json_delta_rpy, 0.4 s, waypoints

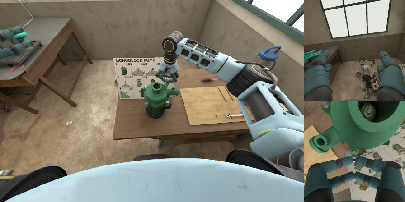R 539 -124 232, 0 0 -100, 48 87 0, 3, tips 19 -10 109, 19 10 108, -19 7 108, -19 -7 107. L 477 426 527, 100 4 -7, 3 -99 -14, 112, tips 19 66 131, 19 -66 131, -19 -66 131, -19 66 131. Base. Camera 123 -4 675, 53 -4 -84, -8 -100 0

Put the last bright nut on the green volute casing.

{"right": {"position": {"x": -1.2, "y": -0.4, "z": -18.7}, "rotation": {"roll": 1.6, "pitch": 1.4, "yaw": 0.5}, "grip": 0.00, "thumb": {"thumb_x": 0.0, "thumb_y": 1.4, "thumb_z": -1.1}, "index": {"index_x": 0.0, "index_y": -3.8, "index_z": -2.4}, "middle": {"middle_x": 0.0, "middle_y": -1.3, "middle_z": -0.6}, "ring": {"ring_x": 0.0, "ring_y": 1.1, "ring_z": -0.7}}, "left": {"position": {"x": 0.0, "y": 0.1, "z": -0.1}, "index": {"index_x": 0.0, "index_y": -0.1, "index_z": 0.0}, "middle": {"middle_x": 0.0, "middle_y": -0.1, "middle_z": 0.0}}}
